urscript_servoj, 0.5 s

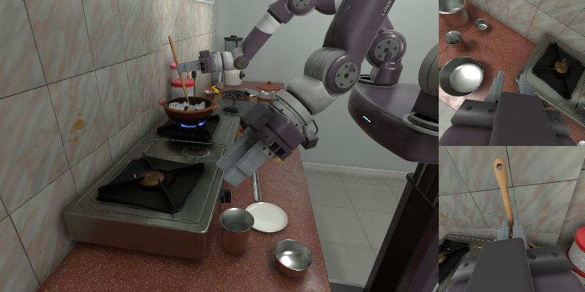R joints 11 37 39 65 -37 -49 22, 720 -210 339, 95 29 -15, 29 -96 0, 11. L joints 24 4 40 115 0 -24 1, 457 367 281, 64 29 -71, 42 -91 1, 34. Torso joints 871. Base. Camera 415 739 511, 14 -88 -44, -99 -17 2
servoj([0.1875, 0.6541, 0.6802, 1.1353, -0.6540, -0.8493, 0.3910]) # right
rq_move(226) # right
servoj([0.4234, 0.0759, 0.7000, 2.0074, 0.0027, -0.4270, 0.0117]) # left
rq_move(164) # left
set_torso([0.871])
set_base([0.000, 0.000, 0.0000])

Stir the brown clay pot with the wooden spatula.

servoj([0.1300, 0.5233, 0.7110, 1.2172, -0.5243, -0.7993, 0.3272]) # right
rq_move(255) # right
set_base([0.000, 0.000, -0.0001])
